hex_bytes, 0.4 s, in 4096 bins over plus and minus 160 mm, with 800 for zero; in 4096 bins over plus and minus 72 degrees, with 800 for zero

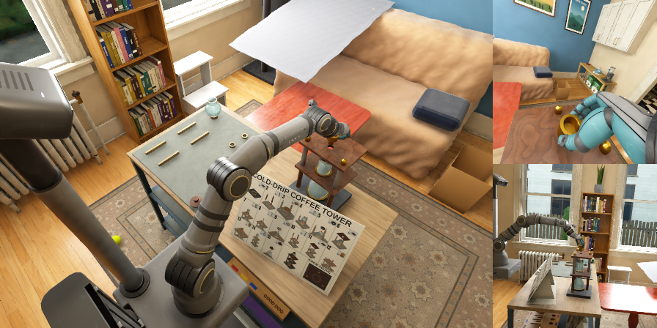R 295 692 735, -1 88 48, 100 0 2, 31, tips 13 16 105, 17 60 105, 3 60 106. Base. Camera 1063, -1 75 66, 100 1 0

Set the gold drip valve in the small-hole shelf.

7E480C82F7F780680BCC6800800800800800800800800800800800800
